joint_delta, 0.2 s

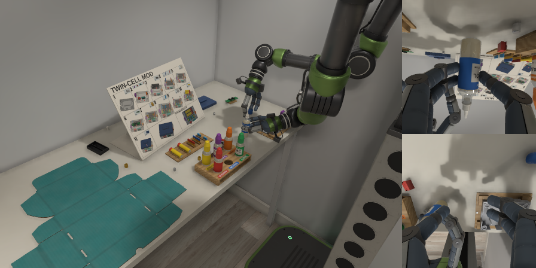R joints -13 2 86 40 -84 94, 458 -60 928, 0 0 -100, 12 -99 0, 58, tips 0 -39 146, 12 36 147, -12 35 147. L joints -65 5 54 -60 -102 21, 416 10 898, 89 15 -43, -15 99 1, 25, tips 0 21 145, 12 -21 146, -12 -21 147. Torso joints 829. Base. Camera -121 891 1545, 55 -61 -57, -73 -69 3

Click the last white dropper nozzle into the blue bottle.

R607546421498482428496t500501499i500496500m500497500 L539396727406508339485t500484494i500513495m500515495 B500500500
